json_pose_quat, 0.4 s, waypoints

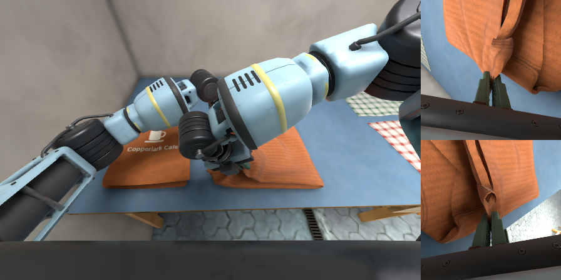R 400 -100 886, 11 -60 -79, -4 -80 60, 5. L 606 -111 884, 22 -60 -77, 4 80 -60, 6. Base. Head 0 52. Camera 206 -1 1254, 62 0 -78, 0 -100 0
{"right": {"position": [0.400, -0.100, 0.886], "rotation": [0.317, 0.947, -0.001, 0.059], "gripper": 0.005}, "left": {"position": [0.606, -0.111, 0.884], "rotation": [0.110, -0.018, 0.941, -0.318], "gripper": 0.006}, "base": [0.000, 0.000, 0.000], "head": [-0.001, 0.902]}

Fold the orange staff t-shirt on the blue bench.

{"right": {"position": [0.400, -0.074, 0.871], "rotation": [0.359, 0.932, 0.003, 0.056], "gripper": 0.000}, "left": {"position": [0.606, -0.085, 0.869], "rotation": [0.105, -0.024, 0.926, -0.361]}, "head": [-0.003, 0.900]}
